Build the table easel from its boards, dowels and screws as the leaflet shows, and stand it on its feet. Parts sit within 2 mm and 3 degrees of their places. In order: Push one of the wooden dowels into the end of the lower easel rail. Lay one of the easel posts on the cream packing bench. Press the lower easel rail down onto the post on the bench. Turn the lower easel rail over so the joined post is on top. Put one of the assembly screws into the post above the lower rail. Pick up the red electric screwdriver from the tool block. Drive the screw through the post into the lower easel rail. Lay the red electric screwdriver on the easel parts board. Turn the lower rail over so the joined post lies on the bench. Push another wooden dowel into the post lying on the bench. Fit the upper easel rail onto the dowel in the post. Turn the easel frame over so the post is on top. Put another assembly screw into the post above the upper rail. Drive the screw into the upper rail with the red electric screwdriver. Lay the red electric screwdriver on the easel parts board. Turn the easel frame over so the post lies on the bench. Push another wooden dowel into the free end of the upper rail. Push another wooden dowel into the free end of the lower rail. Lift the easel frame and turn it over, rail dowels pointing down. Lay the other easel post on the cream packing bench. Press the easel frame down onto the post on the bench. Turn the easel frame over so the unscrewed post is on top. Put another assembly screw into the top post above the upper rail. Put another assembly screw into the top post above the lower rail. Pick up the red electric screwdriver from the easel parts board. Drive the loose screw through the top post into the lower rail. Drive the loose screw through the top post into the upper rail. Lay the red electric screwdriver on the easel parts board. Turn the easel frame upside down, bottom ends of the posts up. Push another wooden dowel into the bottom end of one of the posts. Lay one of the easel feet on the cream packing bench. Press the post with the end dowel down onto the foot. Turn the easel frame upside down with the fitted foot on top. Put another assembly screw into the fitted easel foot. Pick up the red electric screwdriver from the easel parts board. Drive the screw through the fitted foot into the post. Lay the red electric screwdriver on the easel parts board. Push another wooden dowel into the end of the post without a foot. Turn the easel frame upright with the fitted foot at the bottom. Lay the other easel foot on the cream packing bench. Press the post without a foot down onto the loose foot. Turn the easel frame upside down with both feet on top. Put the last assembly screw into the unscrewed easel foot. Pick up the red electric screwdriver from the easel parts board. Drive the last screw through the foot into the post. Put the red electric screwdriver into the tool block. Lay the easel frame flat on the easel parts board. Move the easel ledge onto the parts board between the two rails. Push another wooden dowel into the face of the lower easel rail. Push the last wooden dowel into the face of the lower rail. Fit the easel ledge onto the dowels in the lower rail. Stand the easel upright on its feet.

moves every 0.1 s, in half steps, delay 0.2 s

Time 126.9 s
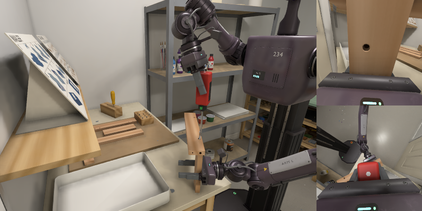C521 R542544391535592481452500413042e554477476 L522622391400502510510499600059e628569346

R503522505
hold
R505510504
R503496505
